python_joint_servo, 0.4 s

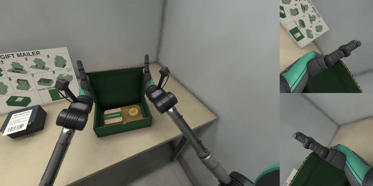R joints 12 18 -23 122 -1 -42 119, 551 -54 210, 59 80 -5, 78 -59 -21, 39, tips 123 23 41, 21 78 125, 4 76 126, -12 80 122, -39 123 85. L joints 6 12 -21 126 -14 -46 121, 540 77 213, 70 -71 -5, -69 -70 20, 41, tips 123 -21 42, 21 -77 126, 4 -77 126, -12 -80 121, -40 -123 85. Torso joints 293. Base. Head -10 38. Camera 118 -15 504, 72 -14 -68, -17 -99 1
right.servo_j([0.202, 0.312, -0.393, 2.125, -0.025, -0.735, 2.078])
right.gripper.move(0.039)
right.move_thumb(0.123, 0.023, 0.041)
right.move_index(0.021, 0.078, 0.125)
right.move_middle(0.004, 0.076, 0.126)
right.move_ring(-0.012, 0.080, 0.122)
right.move_little(-0.039, 0.123, 0.085)
left.servo_j([0.106, 0.212, -0.358, 2.199, -0.239, -0.798, 2.117])
left.gripper.move(0.041)
left.move_thumb(0.123, -0.021, 0.042)
left.move_index(0.021, -0.077, 0.126)
left.move_middle(0.004, -0.077, 0.126)
left.move_ring(-0.012, -0.080, 0.121)
left.move_little(-0.040, -0.123, 0.085)
torso.move(0.293)
base.move(0.000, 0.000, 0.000)
head.move(-0.173, 0.669)

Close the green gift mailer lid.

right.servo_j([0.053, 0.333, -0.367, 2.189, -0.015, -0.628, 2.105])
right.move_thumb(0.123, 0.022, 0.042)
right.move_ring(-0.013, 0.074, 0.121)
right.move_little(-0.040, 0.122, 0.086)
left.servo_j([-0.045, 0.216, -0.348, 2.255, -0.256, -0.682, 2.170])
left.gripper.move(0.037)
left.move_thumb(0.123, -0.025, 0.042)
left.move_index(0.021, -0.078, 0.125)
left.move_middle(0.004, -0.076, 0.126)
left.move_ring(-0.013, -0.076, 0.122)
left.move_little(-0.040, -0.122, 0.085)
head.move(-0.175, 0.669)
